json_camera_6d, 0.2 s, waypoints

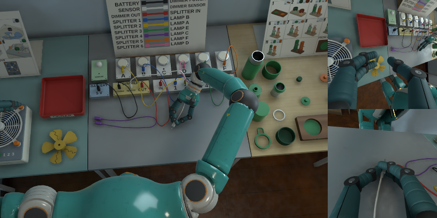R 54 50 1322, -44 86 24, -89 -39 -24, 0, tips 0 -9 145, 12 -1 144, -12 12 148. L -519 -13 1075, 44 -3 90, 89 -9 -45, 21, tips 0 19 146, 12 -18 146, -12 -19 147. Base. Camera 1270, 0 -37 -93
{"right": {"position": [0.054, 0.050, 1.322], "rotation": [0.110, 0.322, -0.940, -0.891, -0.388, -0.236], "gripper": 0.000, "thumb": [0.000, -0.009, 0.145], "index": [0.012, -0.001, 0.144], "middle": [-0.012, 0.012, 0.148]}, "left": {"position": [-0.519, -0.013, 1.075], "rotation": [-0.092, -0.996, 0.012, 0.891, -0.087, -0.445], "gripper": 0.021, "thumb": [0.000, 0.019, 0.146], "index": [0.012, -0.018, 0.146], "middle": [-0.012, -0.019, 0.147]}, "base": [0.000, 0.000, 0.000]}

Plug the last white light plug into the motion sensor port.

{"right": {"position": [0.093, 0.044, 1.305], "rotation": [0.110, 0.321, -0.941, -0.891, -0.387, -0.237], "gripper": 0.000, "thumb": [0.000, 0.001, 0.140], "index": [0.012, -0.005, 0.142], "middle": [-0.012, 0.000, 0.143]}, "left": {"position": [-0.519, -0.013, 1.075], "rotation": [-0.091, -0.996, 0.012, 0.891, -0.087, -0.445], "gripper": 0.020, "thumb": [0.000, 0.019, 0.145], "index": [0.012, -0.019, 0.146], "middle": [-0.012, -0.019, 0.147]}, "base": [0.000, 0.000, 0.000]}
